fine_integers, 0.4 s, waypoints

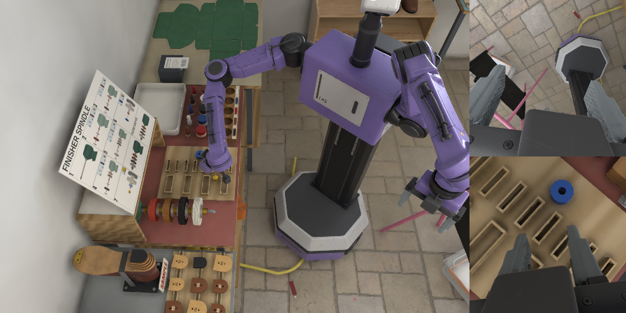R 499 -316 75, -12 -58 -81, -99 0 15, 44. L 423 413 492, 0 0 -100, 0 -100 0, 94. Camera 1018 396 1347, -40 -42 -82, -69 73 -4
49916,-31605,7542,18609,-17740,4398,4405,42340,41284,49234,31409,-9,0,9400

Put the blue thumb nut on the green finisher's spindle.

47629,-36421,7096,16710,-23799,2034,4405,42332,41268,49243,31416,-12,10,9400
